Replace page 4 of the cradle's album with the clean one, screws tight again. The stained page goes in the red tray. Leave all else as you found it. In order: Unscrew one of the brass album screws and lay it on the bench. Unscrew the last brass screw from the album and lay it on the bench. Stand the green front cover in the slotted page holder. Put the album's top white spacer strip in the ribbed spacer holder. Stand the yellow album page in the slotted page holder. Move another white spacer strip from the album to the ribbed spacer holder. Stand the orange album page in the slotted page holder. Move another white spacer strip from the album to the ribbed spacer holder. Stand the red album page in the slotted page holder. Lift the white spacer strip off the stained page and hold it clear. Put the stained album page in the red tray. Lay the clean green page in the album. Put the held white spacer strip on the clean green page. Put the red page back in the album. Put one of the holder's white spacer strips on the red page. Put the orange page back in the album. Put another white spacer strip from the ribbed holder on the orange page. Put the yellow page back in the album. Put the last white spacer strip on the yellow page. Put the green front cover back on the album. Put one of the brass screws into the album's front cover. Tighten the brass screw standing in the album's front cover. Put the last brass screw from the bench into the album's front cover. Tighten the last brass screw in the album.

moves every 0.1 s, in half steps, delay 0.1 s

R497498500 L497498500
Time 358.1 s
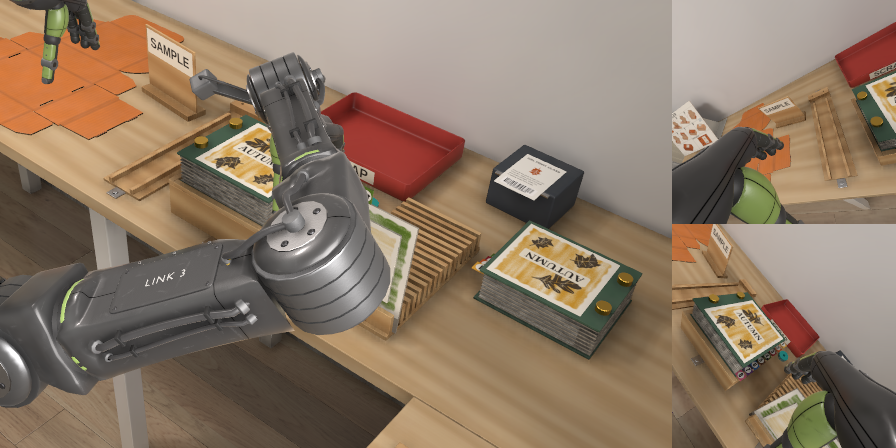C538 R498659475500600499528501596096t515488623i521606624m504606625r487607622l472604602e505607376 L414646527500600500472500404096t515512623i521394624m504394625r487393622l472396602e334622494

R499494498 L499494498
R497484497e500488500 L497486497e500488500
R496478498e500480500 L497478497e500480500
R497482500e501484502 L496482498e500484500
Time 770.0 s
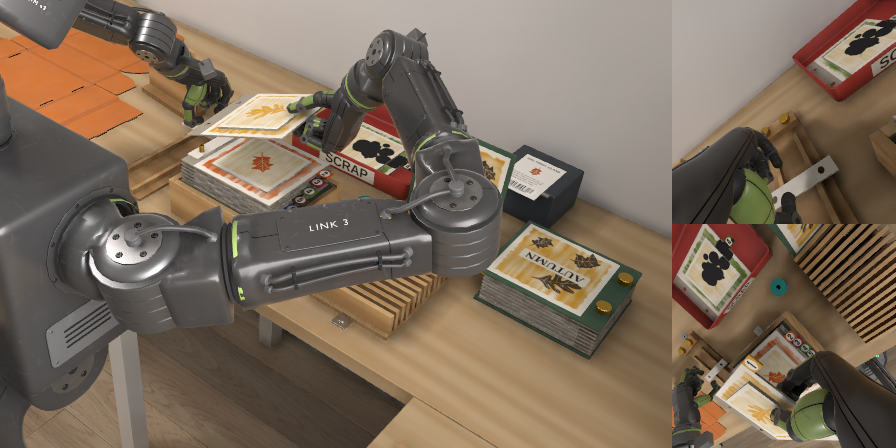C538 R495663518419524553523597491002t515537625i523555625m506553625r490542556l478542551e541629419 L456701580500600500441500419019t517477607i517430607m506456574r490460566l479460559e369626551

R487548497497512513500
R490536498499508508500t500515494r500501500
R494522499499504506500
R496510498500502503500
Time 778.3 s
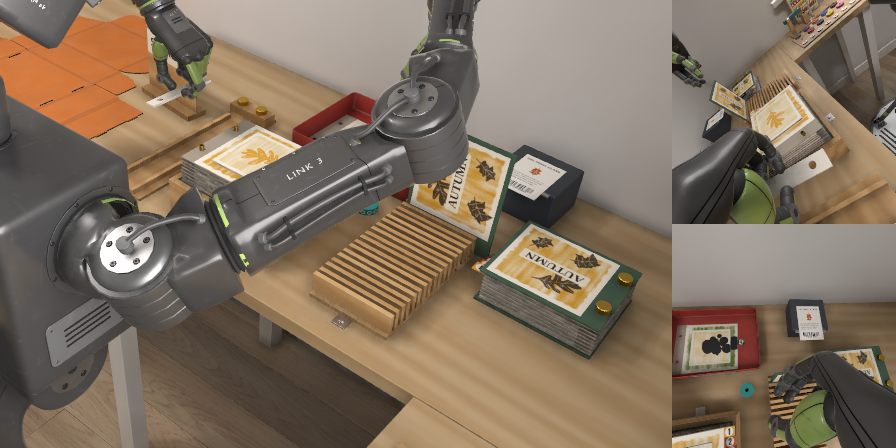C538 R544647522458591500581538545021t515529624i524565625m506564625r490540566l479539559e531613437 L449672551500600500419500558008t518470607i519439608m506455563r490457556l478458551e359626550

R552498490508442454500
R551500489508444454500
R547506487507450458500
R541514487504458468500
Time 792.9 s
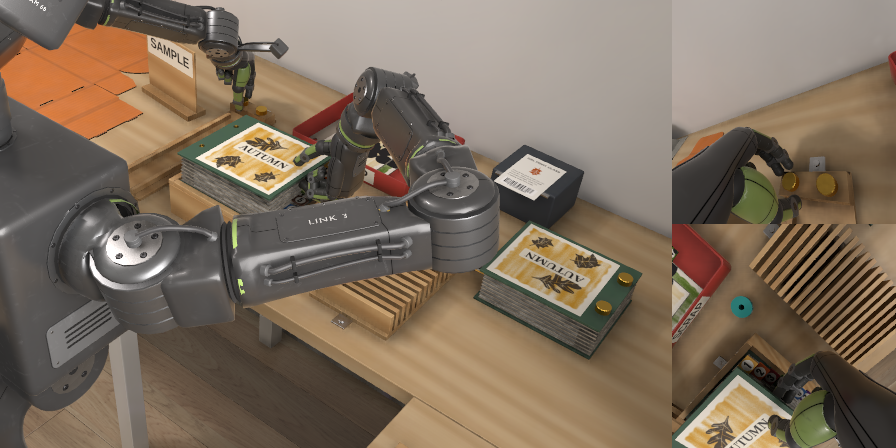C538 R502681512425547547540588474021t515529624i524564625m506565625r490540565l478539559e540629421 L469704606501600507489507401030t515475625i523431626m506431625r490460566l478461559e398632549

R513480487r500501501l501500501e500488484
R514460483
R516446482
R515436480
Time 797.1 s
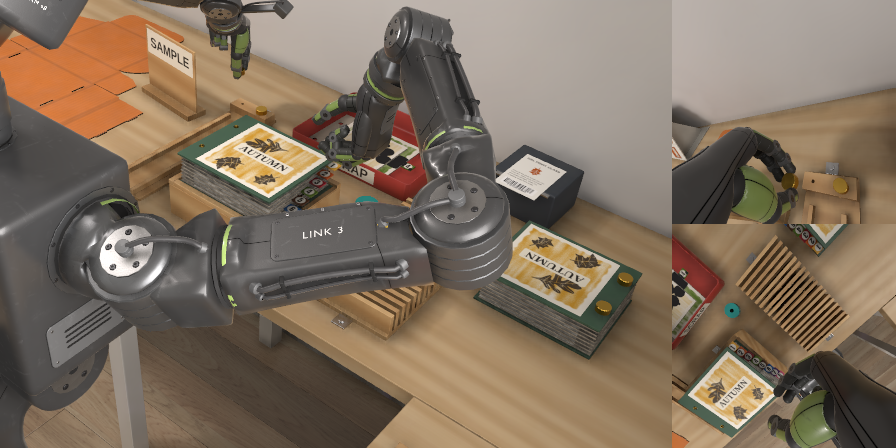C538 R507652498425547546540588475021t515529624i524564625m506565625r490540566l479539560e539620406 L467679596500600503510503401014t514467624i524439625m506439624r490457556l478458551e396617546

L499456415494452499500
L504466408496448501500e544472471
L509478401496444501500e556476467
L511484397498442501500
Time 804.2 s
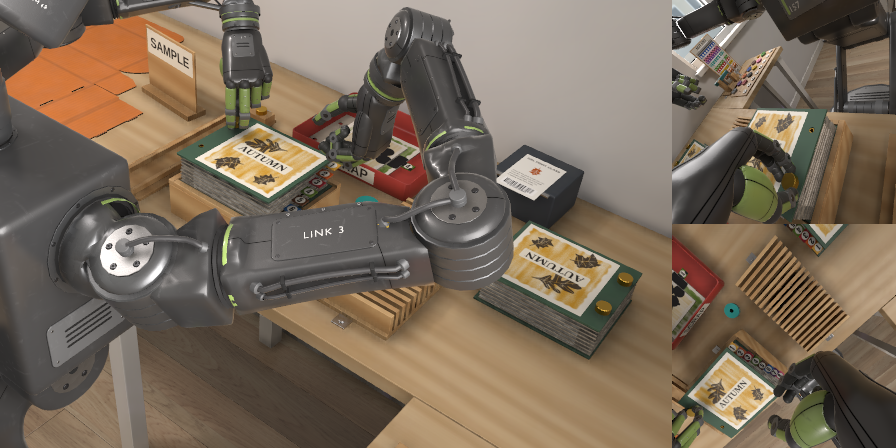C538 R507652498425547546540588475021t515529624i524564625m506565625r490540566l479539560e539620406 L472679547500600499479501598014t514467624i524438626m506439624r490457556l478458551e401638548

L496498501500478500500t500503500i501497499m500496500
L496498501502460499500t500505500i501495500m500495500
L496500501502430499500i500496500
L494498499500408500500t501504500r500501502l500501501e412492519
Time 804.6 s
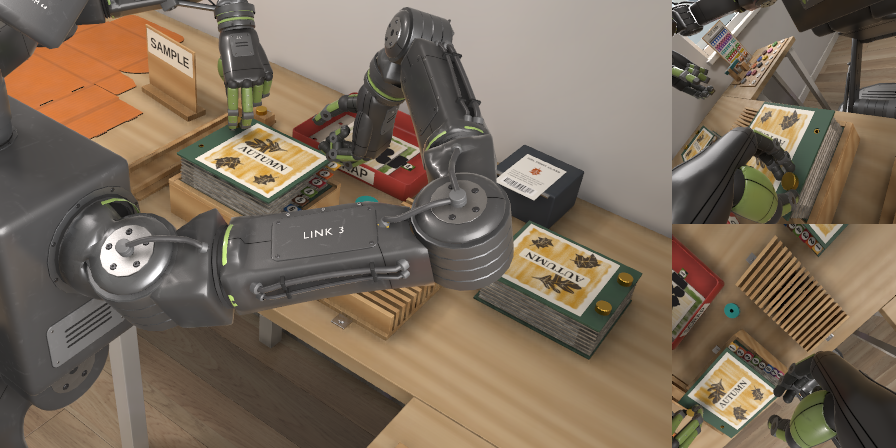C538 R507652498425547546540588475021t515529624i524564625m506565625r490540566l479539560e539620406 L472679547500600500458500591022t514471624i525434625m506435624r490457556l478458551e391639551

L494498499500398500500m500499501r500503503l500501503
L497496497499398498500m501499501r500504505l501502506e417468504
L499496496499406498500m501499501r500501506
L497496497499412498500i499499500m500499500r500500505l500501502e458450493
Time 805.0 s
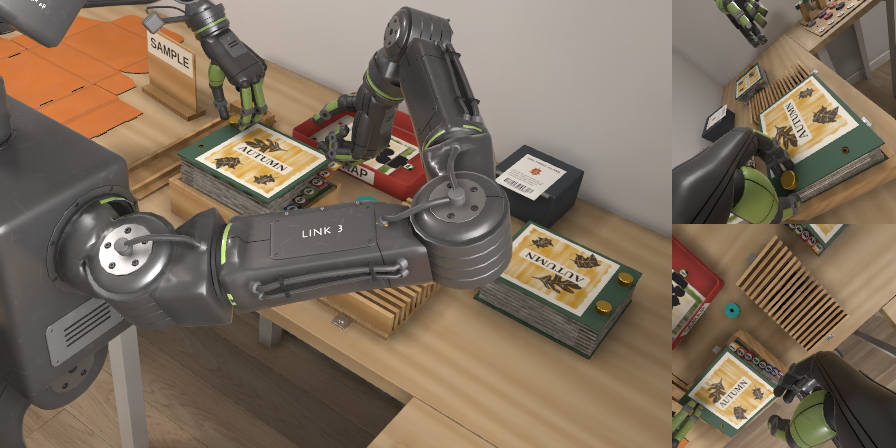C538 R507653498425547546540588475021t515529624i524564625m506565625r490540566l479539560e539621406 L471679547499600500405499531026t515474624i524433625m506433625r490460561l479461556e374633552

L497496497499418498500m500499500r500500502l500500502
L497500497499420498500r500500502
L497500497499418498500r500500502e511450488
L500498497500416500500l501500502
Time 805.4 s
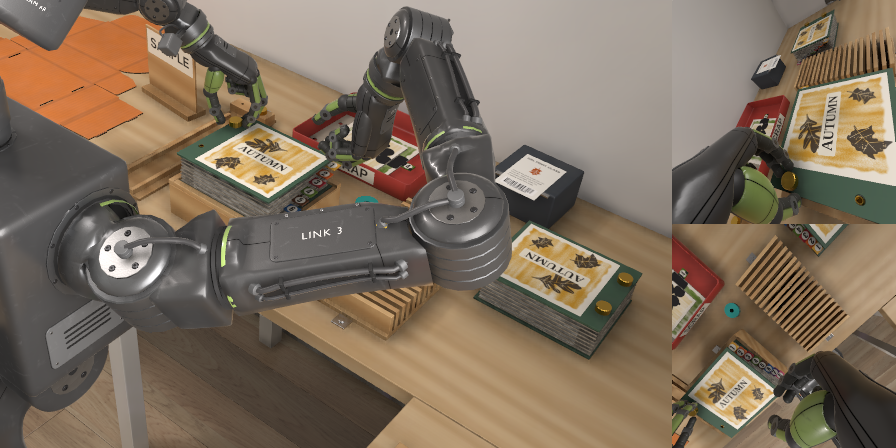C538 R507652498425547546540588475021t515529624i524564625m506565625r490540566l479539560e539620406 L471679547500600500402500479027t515474624i524432625m506432625r490460564l478461558e372622550

L500496497500414500500r500500502
L502498499500408500500r500500501e561464486
L500498500500402500500l500500501
L499498498500396500500
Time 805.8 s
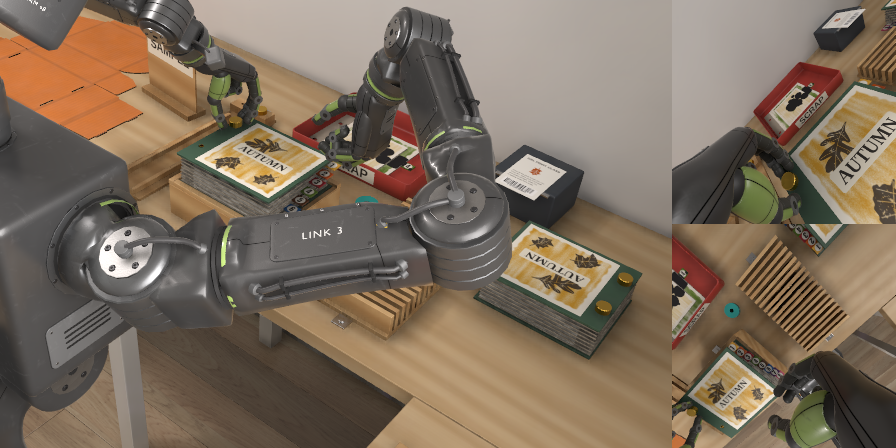C538 R507652498425547546540588475021t515529624i524564625m506565625r490540566l479539560e539620406 L471679547500600500435500424027t515474624i523432625m506432625r490460566l479461559e384615547

L500498497500394500500e596480472
L500498497498394501500
L499498498498396501500
L499500498498396501500e585510468
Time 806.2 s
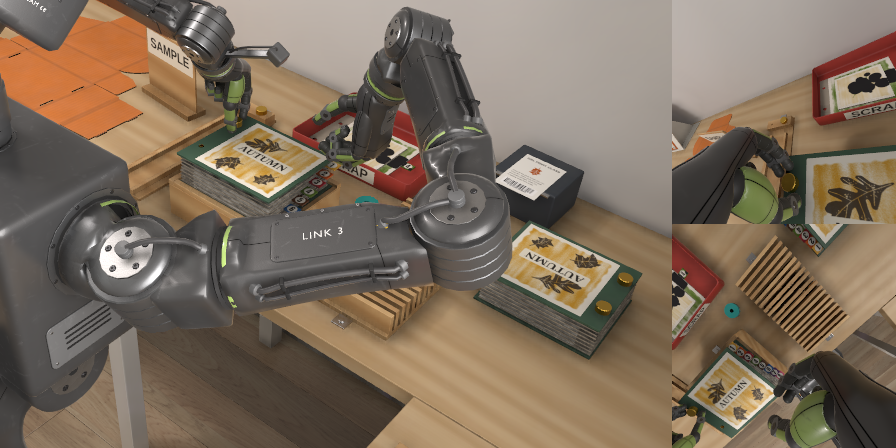C538 R507652498425547546540588475021t515529624i524564625m506565625r490540566l479539560e539620406 L472679547500600500515500401027t515474624i523432625m506432625r490460566l479461560e403613541

L499500498498396501500
L499498498500396500500e572506461
L499500498500396500500e565496453
L499496498500424500500
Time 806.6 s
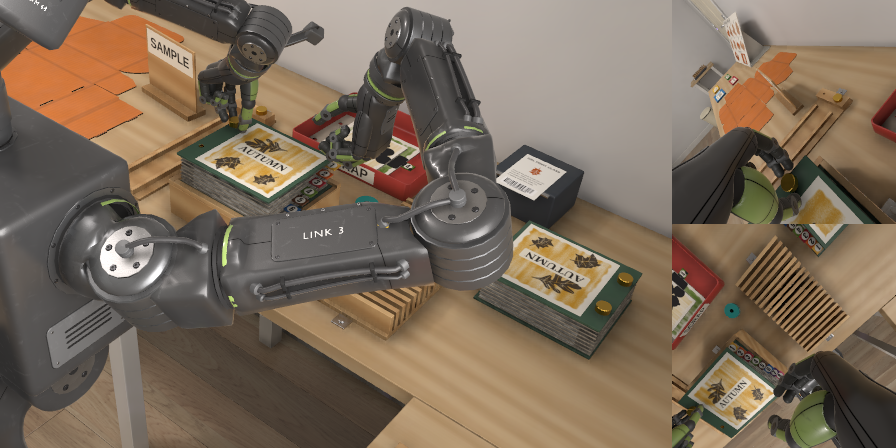C538 R507652498425547546540588475021t515529624i524564625m506565625r490540566l479539560e539620406 L472679546500600500574500433027t515474624i523432625m506432625r490460566l479461560e418614533

L499496498500466500500
hold
hold
Lt500499500i500501500m500501500
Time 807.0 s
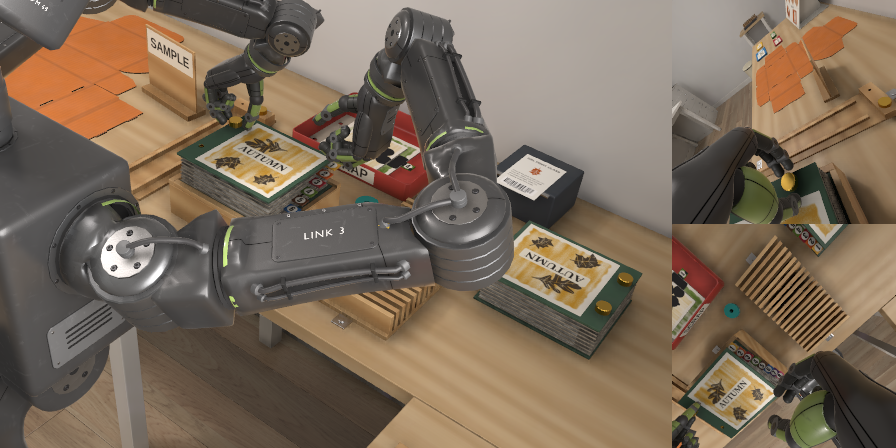C538 R507652498425547546540588475021t515529624i524564625m506565625r490540566l479539560e539620406 L472678546499600500588501453027t515474624i523432625m506432625r490460566l479461560e421615532

L497498500t500495500i500505500m500505500
L497498500500504500500
Lt500495500i500505500m500505500
L496498501499504498500t500496500i500504500m500504500
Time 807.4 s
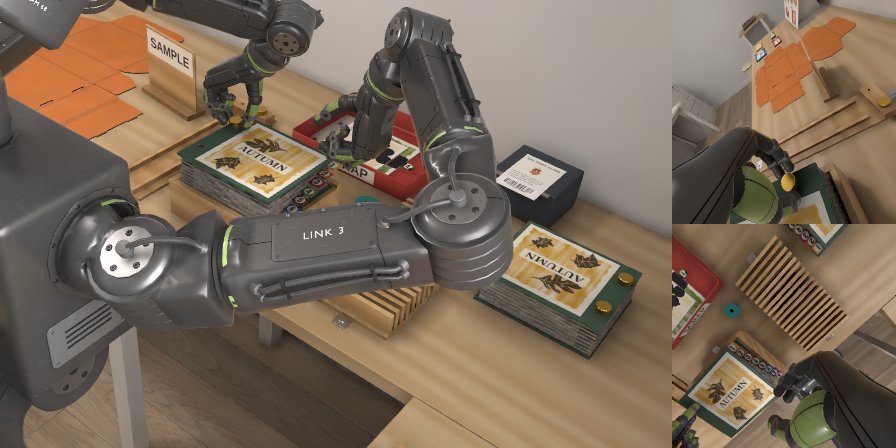C538 R507652498425547546540588475021t515529624i524564625m506565625r490540566l479539560e539620406 L472679546499600500588501452018t515470624i524437625m506437625r490460566l479461560e421615532

Lt500496499i500502499m500502499l500500499
L497498500500506500500t501490497i499504498m500504498r500500497l500500498
L497498500502518499500t501484495i499506498m500505497l501500497e496488498
L496498498502536499500t501485495r500500497
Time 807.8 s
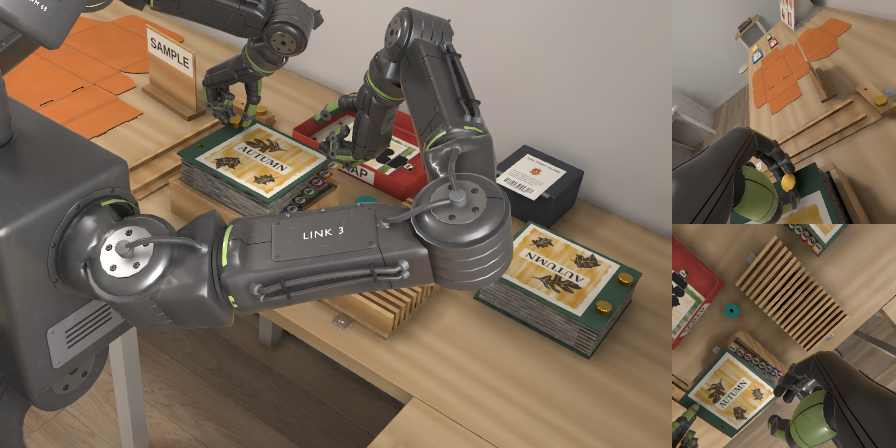C538 R507652498425547546540588475021t515529624i524564625m506565625r490540566l479539560e539620406 L472679546500600500584500446014t516468624i523438625m506439624r490460564l479461558e420613532

L494498499500566500500i499507498m500506498r500500497l501499497
L496498501500590500500r500500497
L496498501500602500500r500500497l500500498e436470523
L494498499500604500500r500500497l500500498
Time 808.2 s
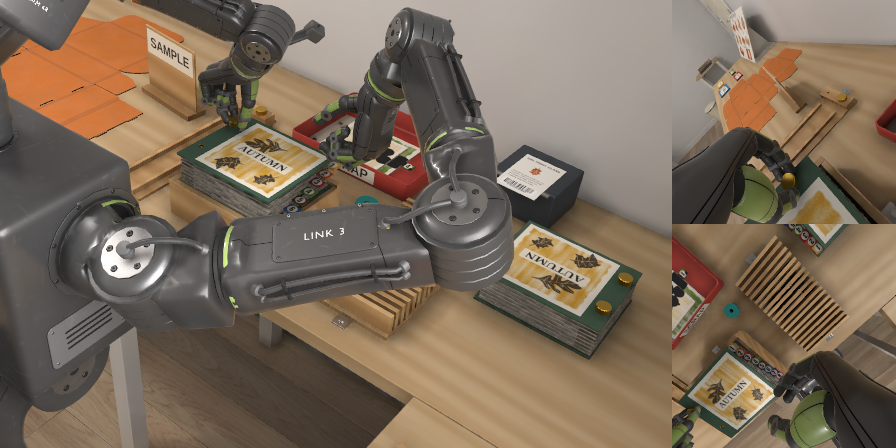C538 R507652498425547546540588475021t515529624i524564625m506565625r490540566l479539560e539620406 L472679546500600500539500408014t516468624i523439625m507440624r490460561l479460555e409608536

L497498500502602499500
L497498500502602499500r500499497l500499498e413498533
L496498501499602498500
L496498501500602500500e408518530
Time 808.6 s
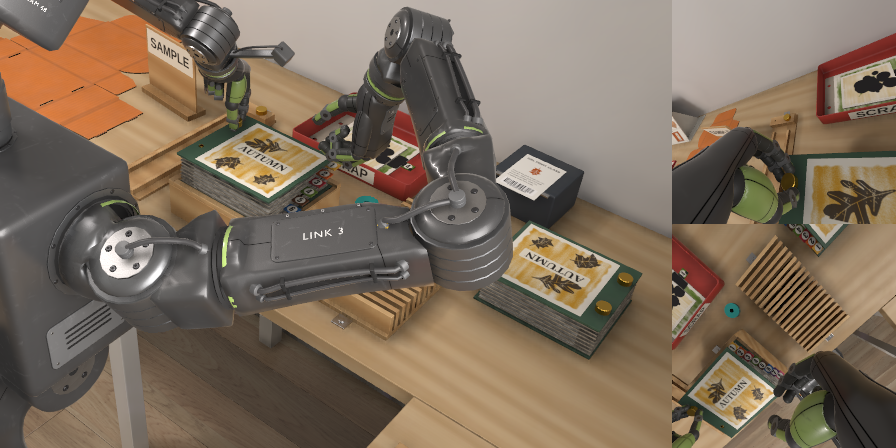C538 R507652498425547546540588475021t515529624i524564625m506565625r490540566l479539560e539620406 L472679546500600500465500406014t516467624i524438625m507440625r490459558l479459552e391607543

L497498500500602500500t499486496r500499499l500499499
L497498500500598500500
L497498500499590498500e439532517
L497496500499578498500r499499499
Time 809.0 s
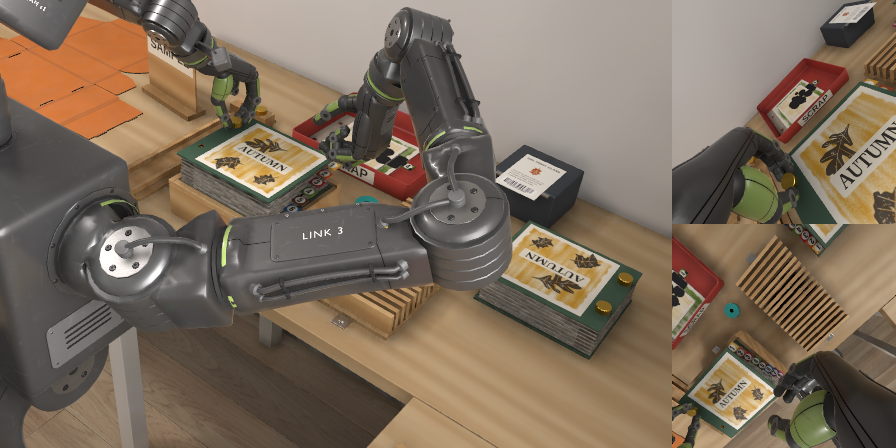C538 R507652498425547546540588475021t515529624i524564625m506565625r490540566l479539560e539620406 L471679546499600501415500447014t516467624i524438625m507439625r490459557l478458552e375613548

L497496500499574498500
L498496501499574498500e484560518
L498496501499574498500e497580521
L498496501500576500500e517598520
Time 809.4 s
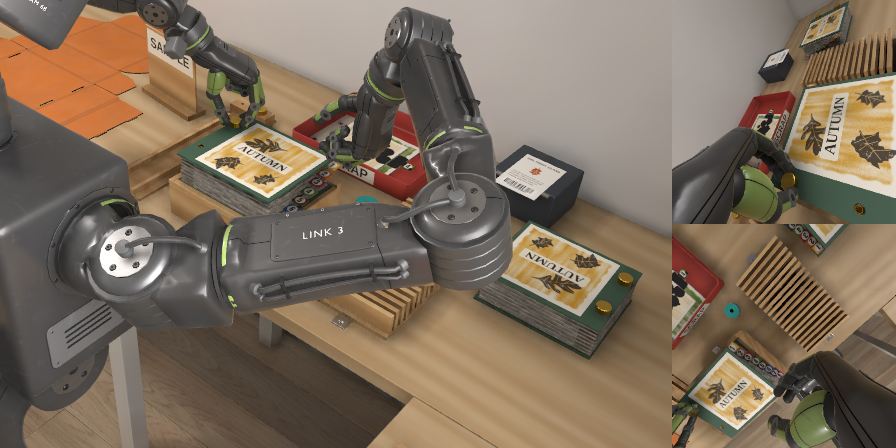C538 R507652498425547546540588475021t515529624i524564625m506565625r490540566l479539560e539620406 L471679547500600500400500499014t516467624i524438625m507439625r490458556l478458551e372625551

L498496501500586500500e537594513
L498498501500596500500
L498496501502602499500
L500496500502606499500
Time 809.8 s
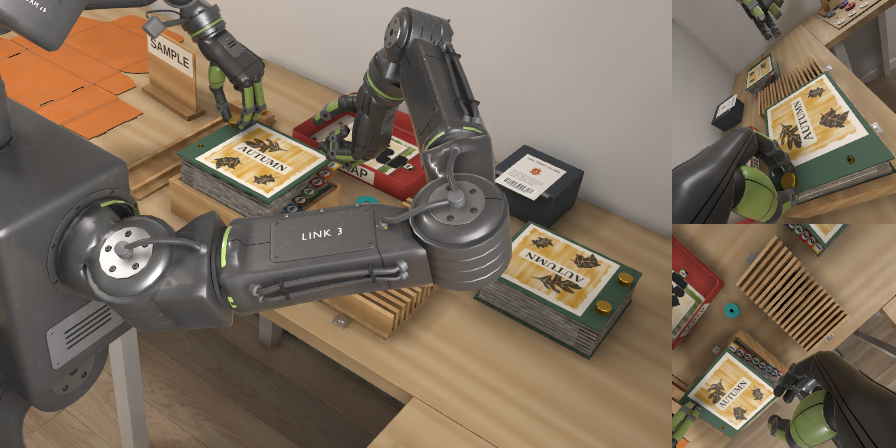C538 R507652498425547546540588475021t515529624i524564625m506565625r490540566l479539560e539621406 L471679547499600500420500560014t516466624i524438625m507439625r490458556l478458551e383640552

L500498500500604500500e604500478
L499496498500592500500
L499496498502554499500
hold
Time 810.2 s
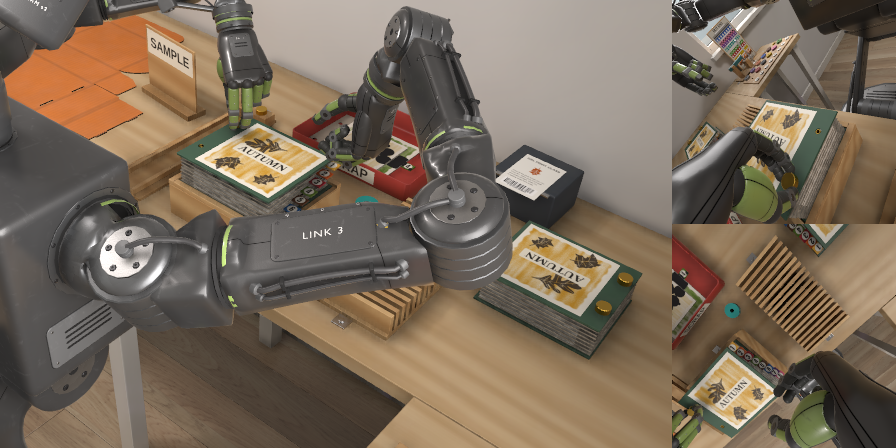C538 R508652498425547546540588475021t515529624i524564625m506565625r490540566l479539560e539620406 L472679547500600499478501598014t516467624i524438625m507439625r490458556l478458551e401640548

hold
L497496500501500502500
L497496500
hold
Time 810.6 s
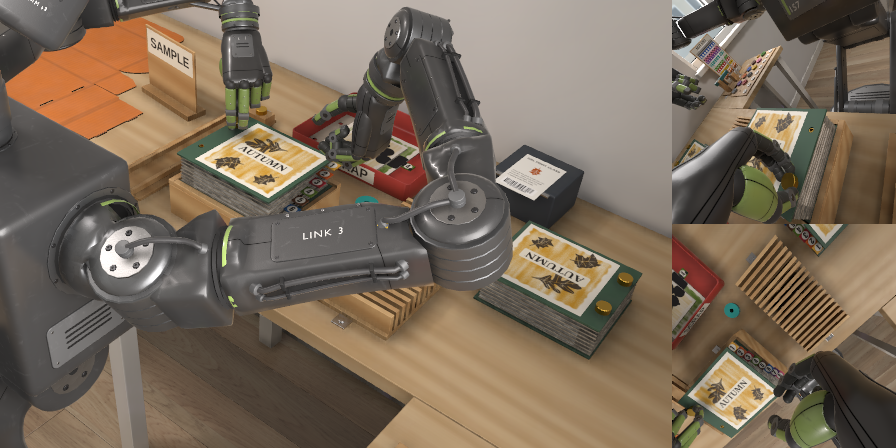C538 R507652498425547546540588475021t515529624i524564625m506565625r490540566l479539560e539620406 L472679547500600499479501598014t515466624i524438625m507439625r490458556l478458551e401640548

hold
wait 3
L497496500500498500500t500492497i499505499m499505498
L497496500500494500500t500498500i500501500m500501500e493490501
L496496501502480499500t500502500i500499500m500498500e478494508
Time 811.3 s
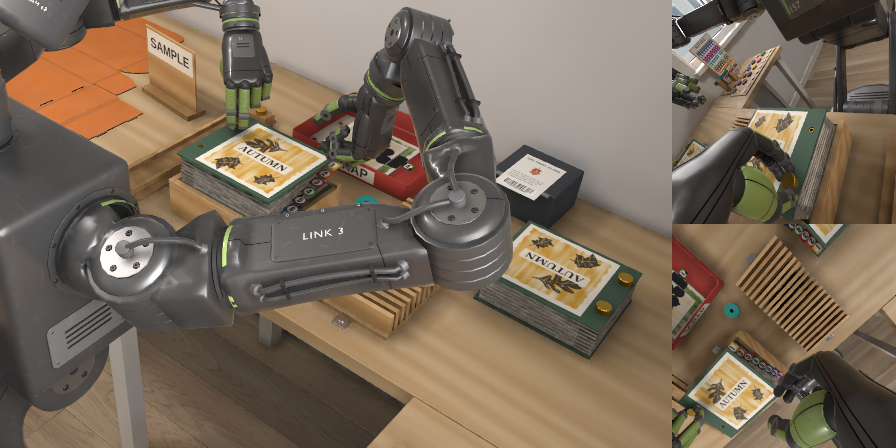C538 R507652498425547546540588475021t515529624i524564625m506565625r490540566l479539560e539620406 L472679547499600500477500597015t515467624i524437625m506438625r490458556l478458551e401639548

L496496501502462499500t500503500i500496500m501496500
L494498499500434500500t500506500i500495500m500494500r500500501l500500501
L494498499499410498500i500494500m500495500r500500503e406496519
L494498499499398498500t500504500i500498500m500497500r500501503l501503503
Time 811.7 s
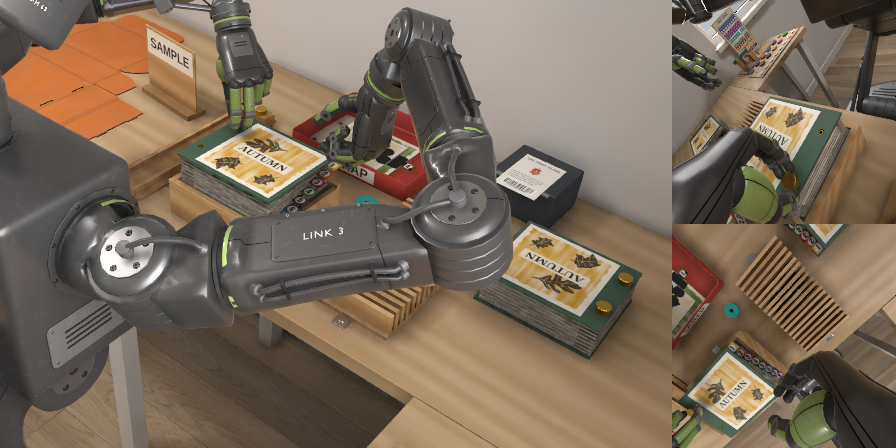C538 R507652498425547546540588475021t515529624i524564625m506565625r490540566l479539560e539621406 L472678547499600501444499583023t515471624i524433625m507433625r490458557l478458552e387639552

L495498497499398498500r500502507l500501503
L497498497499406498500l501503504e435460500
L497498497499412498500i500501500l501501505
L500498497499416498500r500500502
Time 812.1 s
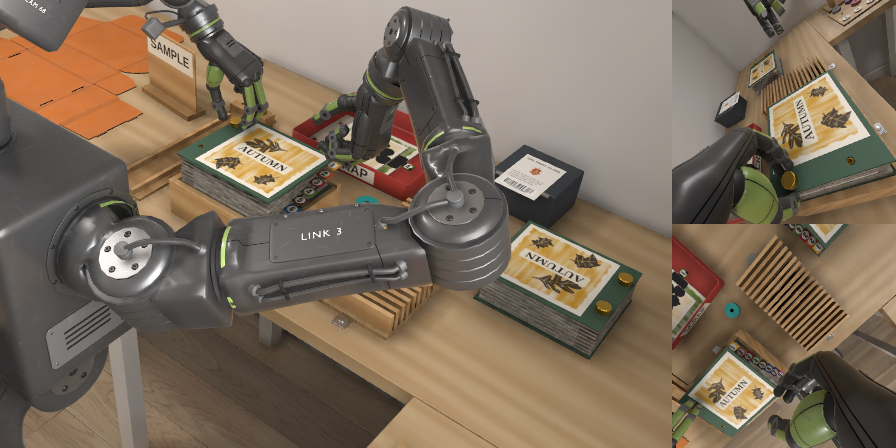C538 R507652498425547546540588475021t515529624i524564625m506565625r490540566l479539560e539620406 L471678547500600501402500518027t515474624i524432625m507432625r490460564l479462557e372631552

L499500496497418500500r500500502e492454491
L497498497497418500500
L497498497500416500500e524450488
L499498498500414500500
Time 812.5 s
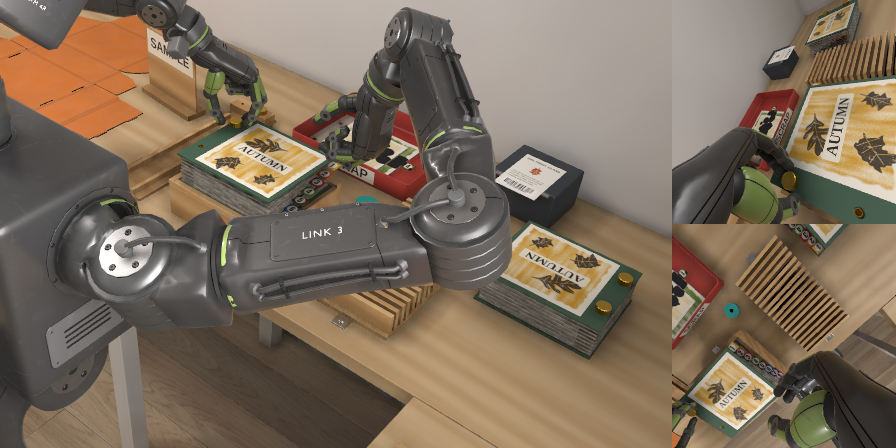C538 R507652498425547546540588475021t515529624i524564625m506565625r490540566l479539560e539620406 L471679547500600500406500466027t515474624i524432625m507432625r490460566l479461559e373621550

L502496499500410500500
L502498499500402500500e575468484
L500498497500396500500
L499498498500394500500
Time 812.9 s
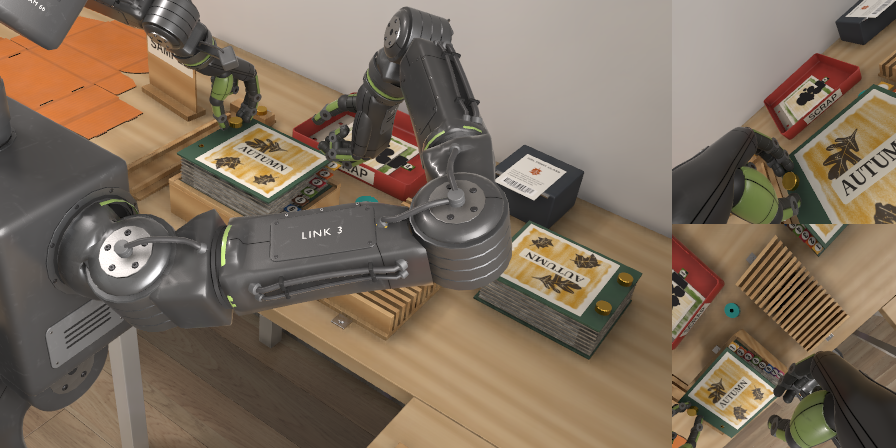C538 R507652498425547546540588475021t515529624i524564625m506565625r490540566l479539560e539620406 L471679547500600500448500414027t515474624i524432625m507432625r490460566l479461559e388615547

L499498498498396501500e596490469
L499498498498396501500
L499498498498394501500
L499500498498396501500e581508463
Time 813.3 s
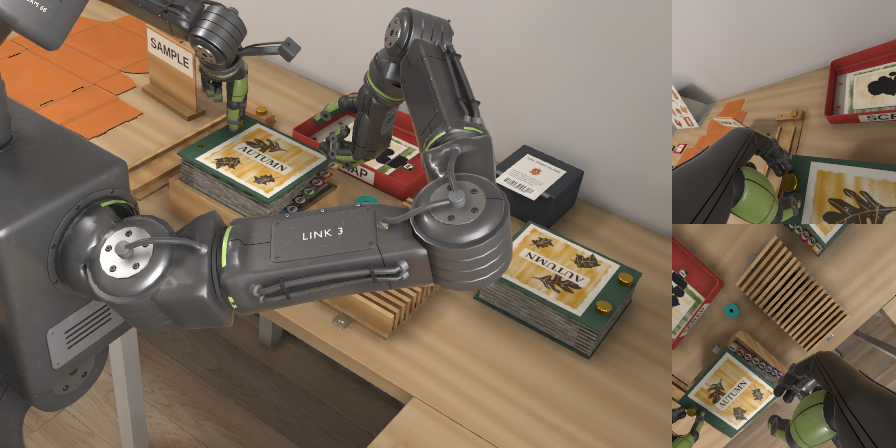C538 R507652498425547546540588475021t515529624i524564625m506565625r490540566l479539560e539620406 L472678547500600500533500405027t515474624i524432625m507432625r490460566l479461559e407615541

L499500498498396501500e574492454
L499498498500396500500e568492454
L499496498500420500500e549500465
L497498500500460500500
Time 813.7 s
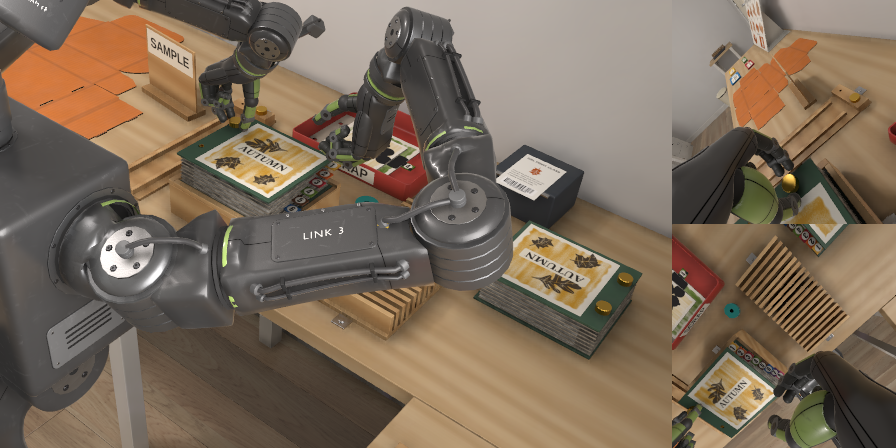C538 R507652498425547546540588475021t515529624i524564625m506565625r490540566l479539560e539620406 L472678546500600500586500449027t515474624i524432625m507432625r490460566l479461559e420614532

hold
hold
hold
hold
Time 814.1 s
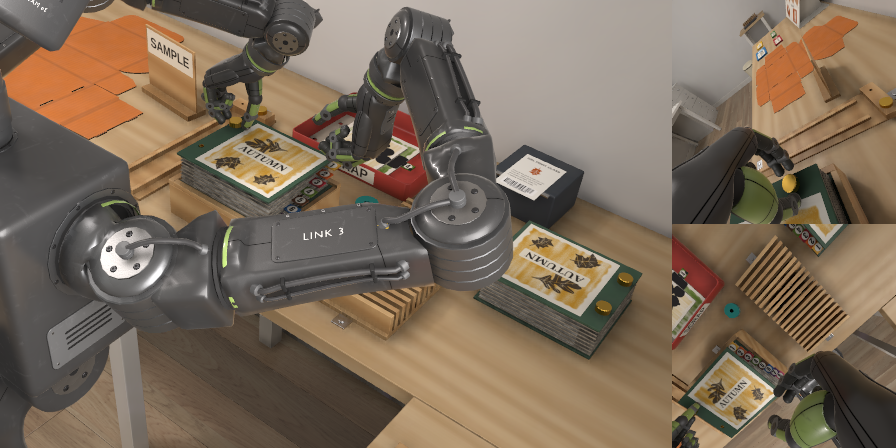C538 R507652498425547546540588475021t515529624i524564625m506565625r490540566l479539560e539620406 L472678546500600500588500453027t515474624i524432625m507432625r490460566l479461559e421614532

hold
L499500498
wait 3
Lt500496500i500505500m500505500
L499498498500502500500
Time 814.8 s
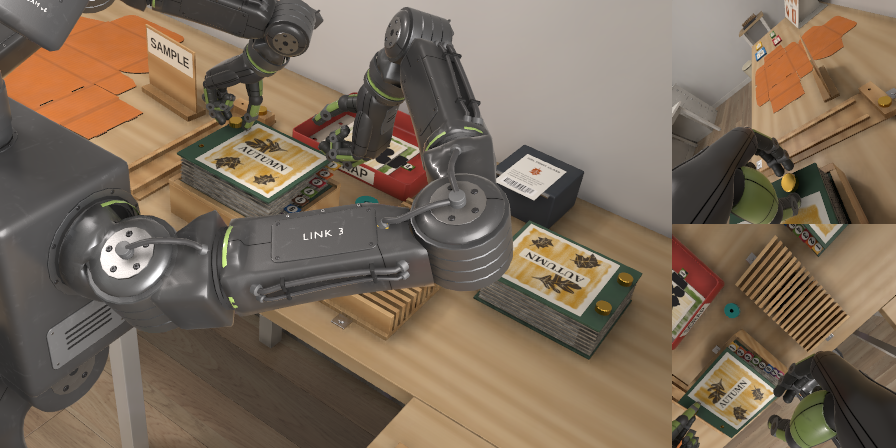C538 R507652498425547546540588475021t515529624i524564625m506565625r490540566l479539560e539620406 L472679546500600500588500453027t515474624i524432625m507432625r490460566l479461559e421614532

L499498498500504500500t500496500i500505500m500505500
L497498500500504500500t500496500i500504500m500505500
L497498500502504499500i500501500
L497498500502506499500t500498499i499502499m499501499
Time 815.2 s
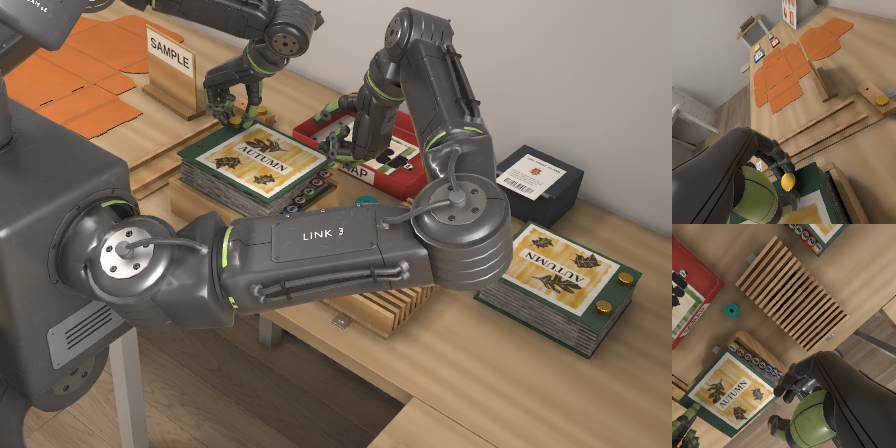C538 R507652498425547546540588475021t515529624i524564625m506565625r490540566l479539560e539620406 L472679546500600500587500451017t515469624i524438626m507438626r490460566l479461559e420614532

L497498500500518500500t501492498i499504499m499503498r500499498l500499499
L497498500500536500500t501487496i499508498m499506497r500500497l501500497
L497498500500566500500t501486496e466474513
L496498498500590500500t501486495i499509497m500507497r500500497l501500497
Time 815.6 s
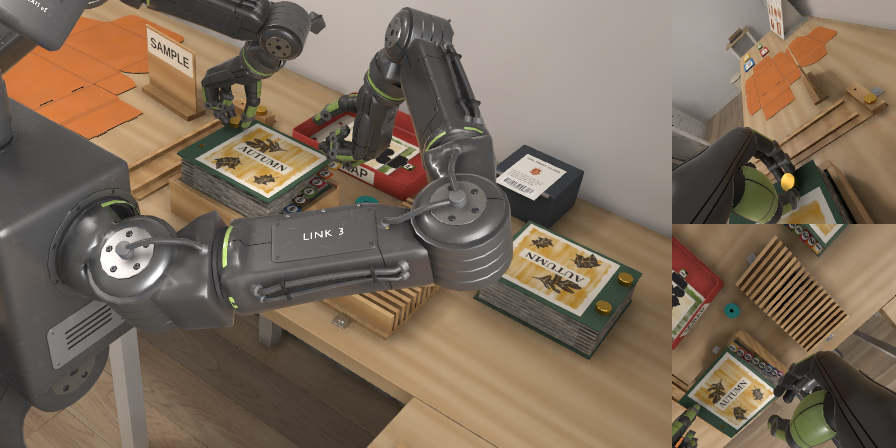C538 R507652498425547546540588475021t515529624i524564625m506565625r490540566l479539560e539620406 L472679546500600500570500428014t516467624i524439625m506439625r490460563l479461557e416611533

L494498499500600500500m500507498r500500497
L494498499499602498500l500500498e427478528
L497496500499602498500t500486496m500506498r500500497l500500498
L497496500500604500500
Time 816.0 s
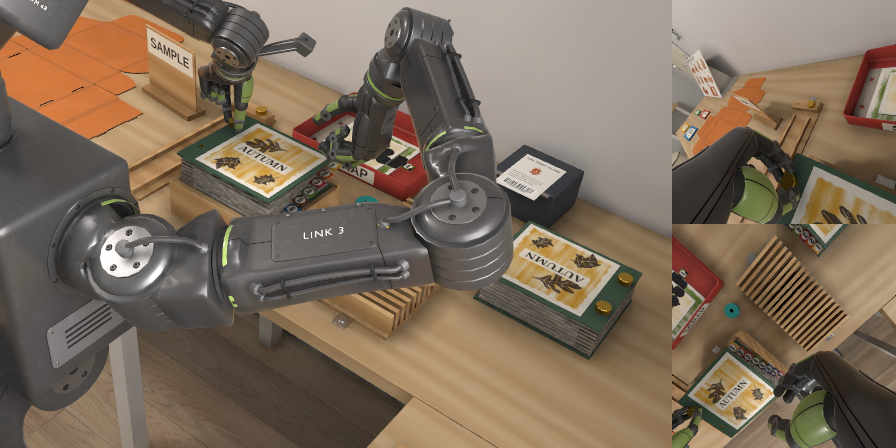C538 R507652498425547546540588475021t515529624i524564625m506565625r490540566l479539560e539620406 L472679546500600500502500400013t516468624i524439625m506440625r490460560l479461554e401606539

L497498500502602499500t499486496r500499497l500499498e409508532
L496498501500602497500
L494496499500602500500
L497498500500598500500r500499499l500499499e424530522
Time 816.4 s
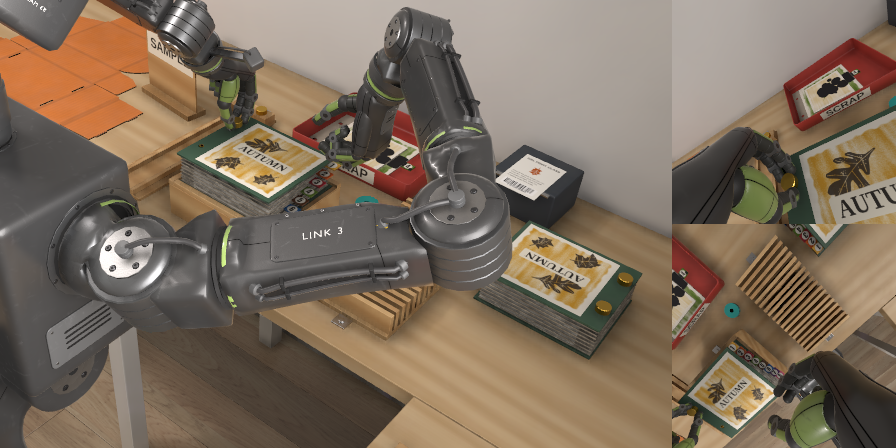C538 R507652498425547546540588475021t515529624i524564625m506565625r490540566l479539560e539620406 L472679546500600500439500421013t516467624i524439625m506440625r490459558l479460552e382610546

L497498500499588498500
L497496500499578498500
L497496500499574498500t499487496r500499499l500499499
L498496501500574500500e486554517
